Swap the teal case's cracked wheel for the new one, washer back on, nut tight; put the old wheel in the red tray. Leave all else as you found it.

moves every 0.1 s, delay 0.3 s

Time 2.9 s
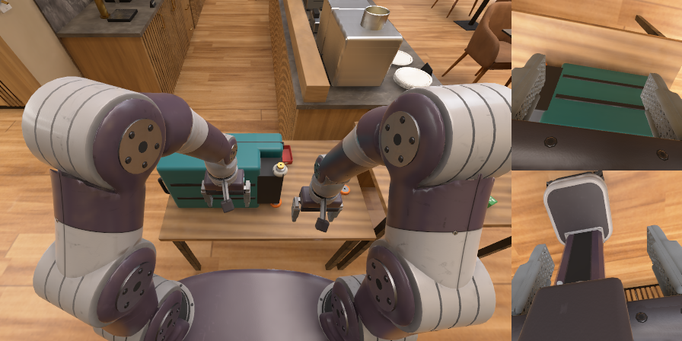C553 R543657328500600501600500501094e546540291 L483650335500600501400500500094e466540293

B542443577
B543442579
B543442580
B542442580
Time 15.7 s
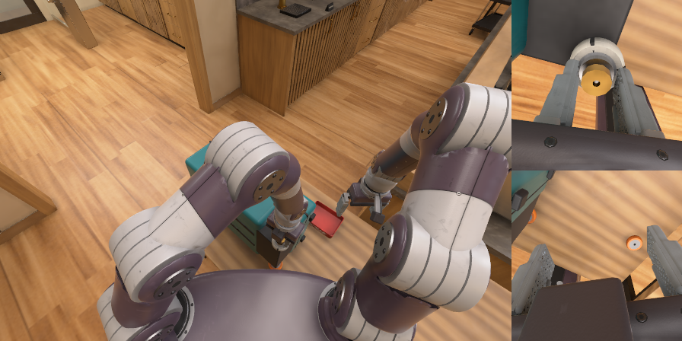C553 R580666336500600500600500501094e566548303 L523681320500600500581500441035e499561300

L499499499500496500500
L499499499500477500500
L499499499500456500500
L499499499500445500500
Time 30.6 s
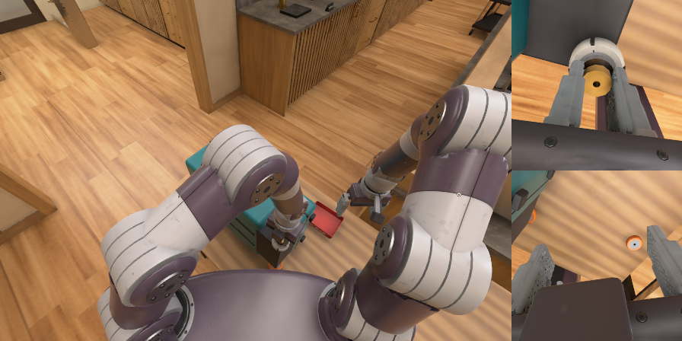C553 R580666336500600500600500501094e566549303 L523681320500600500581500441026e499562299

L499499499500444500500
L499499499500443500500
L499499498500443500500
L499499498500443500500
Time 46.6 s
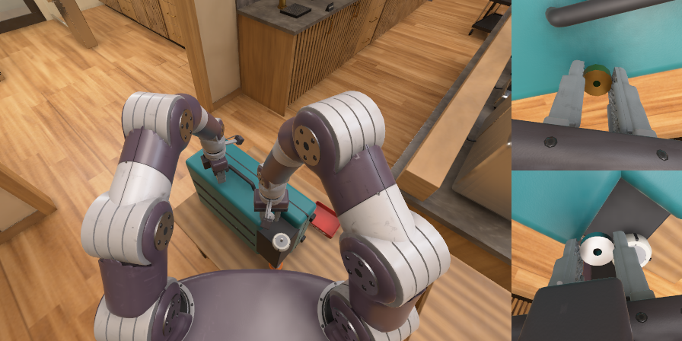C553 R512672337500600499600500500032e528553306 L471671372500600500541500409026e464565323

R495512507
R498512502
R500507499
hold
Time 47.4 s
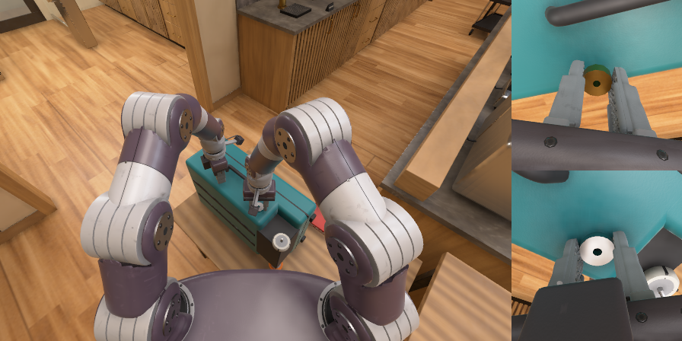C553 R505678346500600500600500500032e523561313 L471671372500600500540500409026e464564323

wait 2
R500498499
R500491499
R502485497500500500507
R510485486
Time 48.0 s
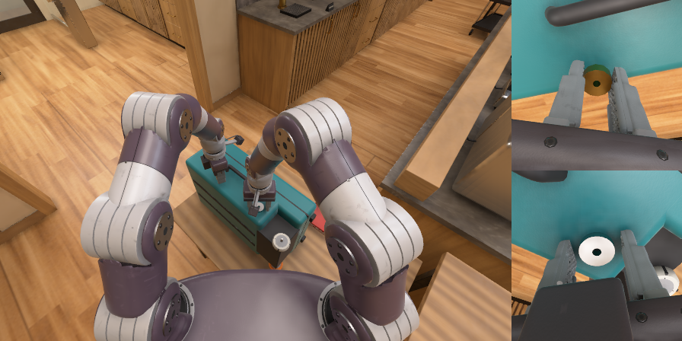C553 R505678346500600500600500500046e523561313 L471671372500600500540500409026e464564323

R518489473500500500510
R526495462
R529500457500500500507
R528502458
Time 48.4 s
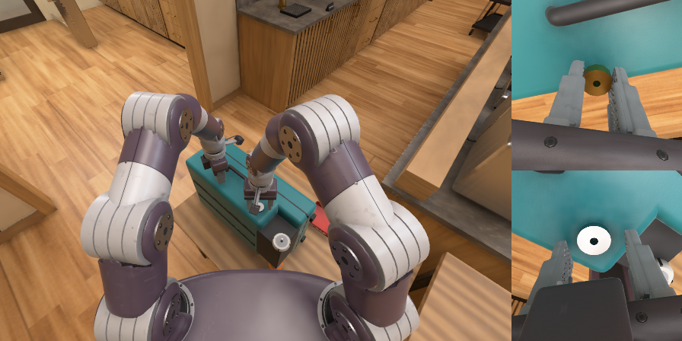C553 R507673344500600500600500500053e525557310 L471671371500600500540500409026e464564323

R525501463499500499504
R519500473
R512500482
R506500490
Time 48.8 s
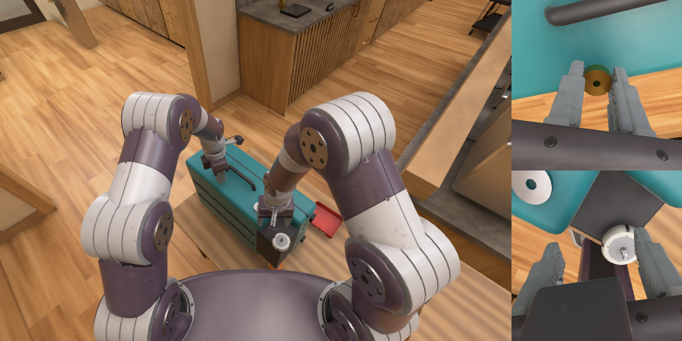C553 R517673328499600501600501500070e530551303 L471671372500600500540500409026e464564323

hold
hold
hold
R500505499
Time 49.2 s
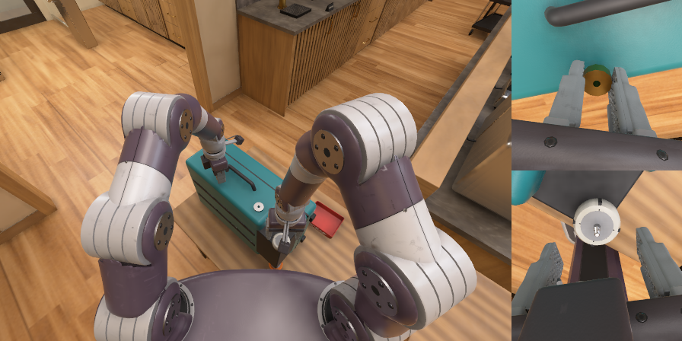C553 R523673320500600500600500500074e533550300 L471671372500600500541500409026e464564323

R500512499
R500519500
R500523500
R500523499
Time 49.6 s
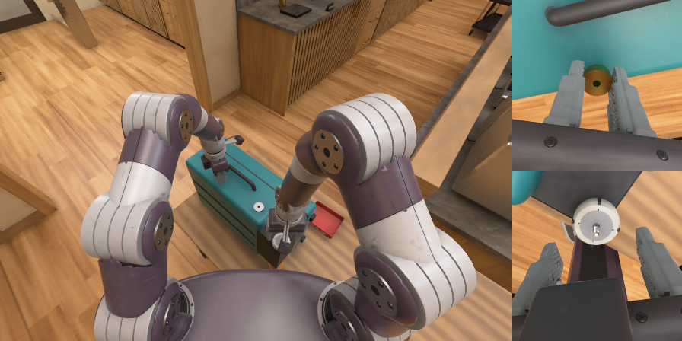C553 R523674320500600500600500500074e532550301 L471671372500600500541500409026e464564323

R500520498
R500516499
R500512498
R500506499
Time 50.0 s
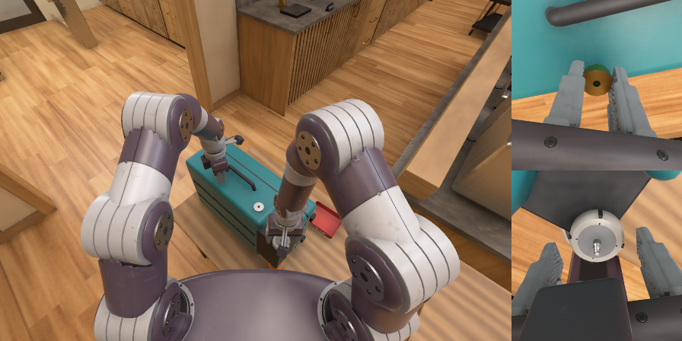C553 R523683320500600499600500500074e529558307 L471671372500600500541500409026e464564323

hold
hold
R500499499500500500460
R500500499500500500460
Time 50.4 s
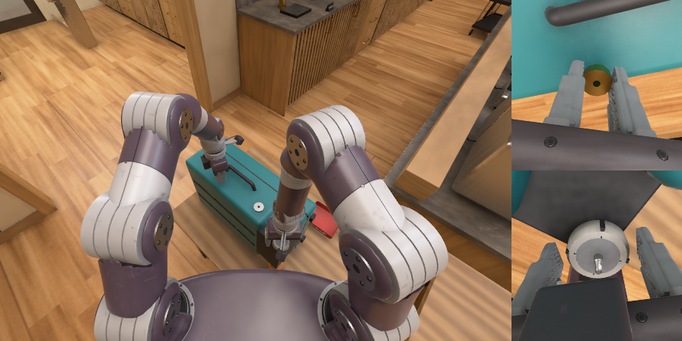C553 R523689320500600500600500500074e527562311 L471671372500600500540500409026e464564323

R500500499500500500460
R500500499500500500490
R500500499500500500490
R500500499501500500490
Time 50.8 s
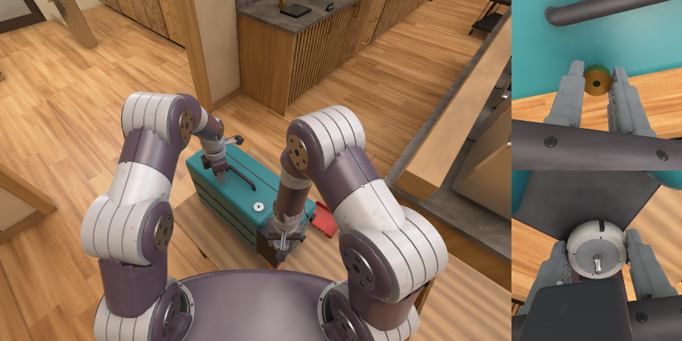C553 R523689320500600500600500500055e527562311 L471671372500600500540500409026e464564323

hold
R500500499500500500500
hold
hold
hold
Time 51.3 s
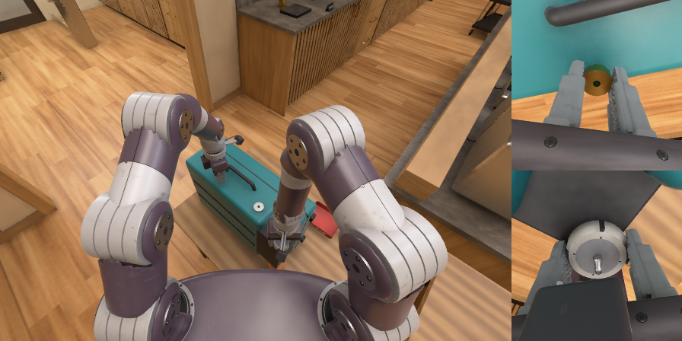C553 R523689320500600500600500500055e527562311 L471671372500600500540500409026e464564323

R500492499
R500483499
R500474499
R501469500
R505468501
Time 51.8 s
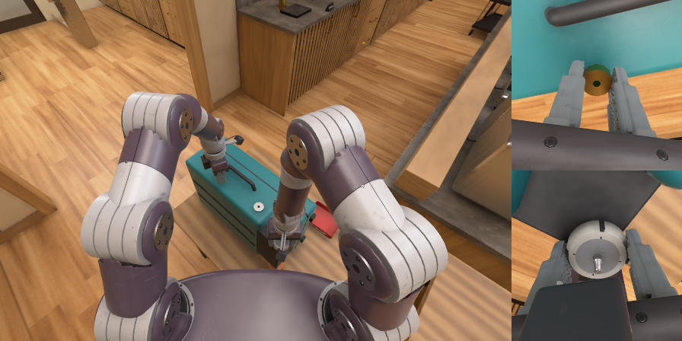C553 R523688320500600500600500500055e527561310 L471671372500600500540500409026e464564323

R512471502
R528481505
R542490509500500500500
R551496511
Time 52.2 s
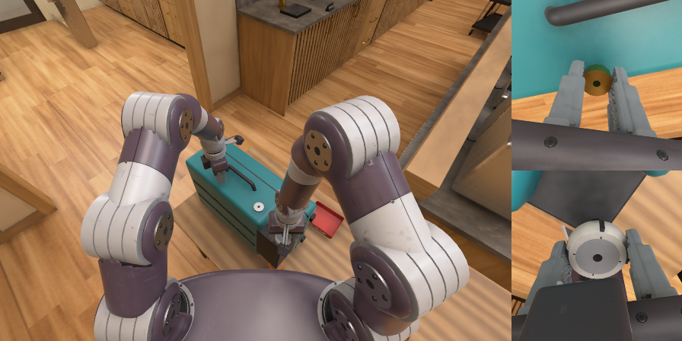C553 R524676321500600500600500500055e532552302 L471671372500600500540500409026e464564323

R553499512
R553504514
R552508516
R550513518
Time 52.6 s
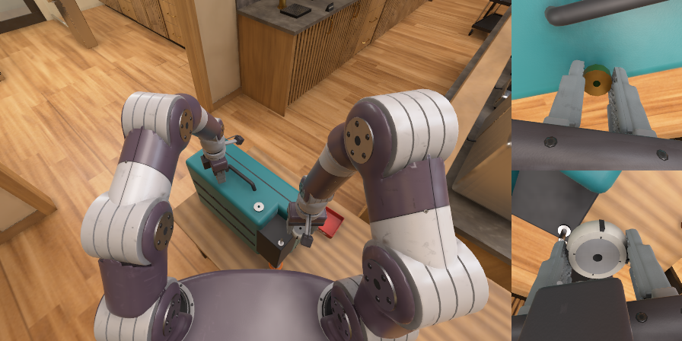C553 R539671324498600500600502501055e544548301 L471671372500600500540500409026e464564323

R548517519
R545523521
R541528523
R534534524
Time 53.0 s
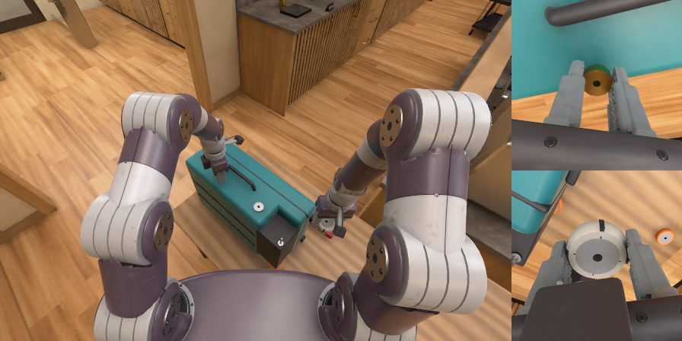C553 R560674331499600500600501500055e557551307 L471671372500600500540500409026e464564323

R527538525501500499500
R517543525
R510546526
R505547525
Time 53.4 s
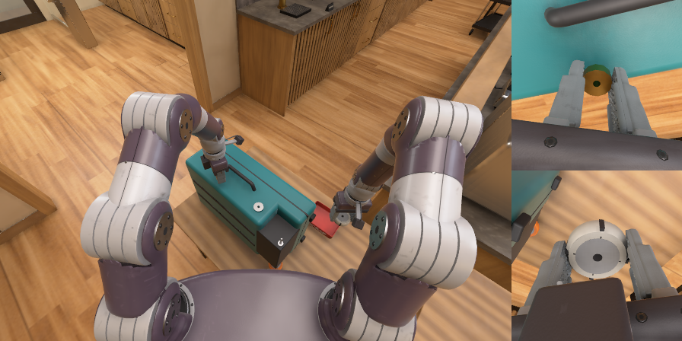C553 R576685341499600499600501500055e568563317 L471671372500600500540500409026e464564323

R502548525
R501548525
R501548525
R501548525
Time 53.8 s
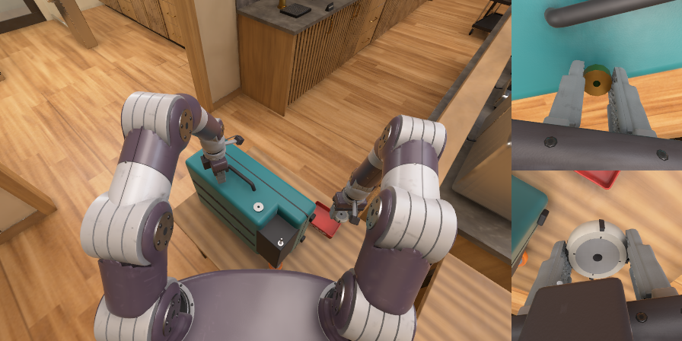C553 R582704351499600499600501500055e573582328 L471671371500600500540500409026e464564323

R501548524
R500543521
R500537518
R500527514
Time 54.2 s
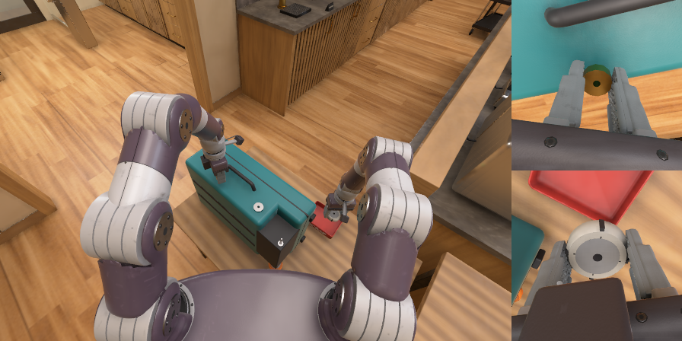C553 R583725362499600499600501500055e574604335 L471671371500600500540500409026e464564323

R500518509
R500508504
R500502501
hold
